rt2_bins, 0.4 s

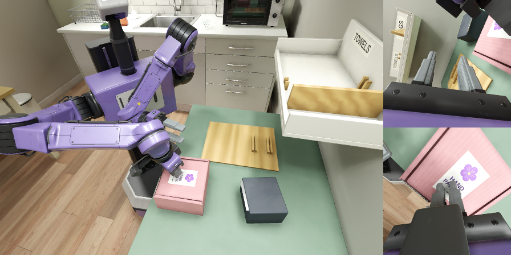R 486 -58 877, -4 24 -97, 99 16 0, 12. L 419 14 954, 87 49 -11, 0 -21 -98, 41. Base. Camera 838 -204 1418, -62 39 -68, 58 82 -6

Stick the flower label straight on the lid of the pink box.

0 139 80 155 127 127 128 6 119 145 143 131 122 141 0 128 128 128
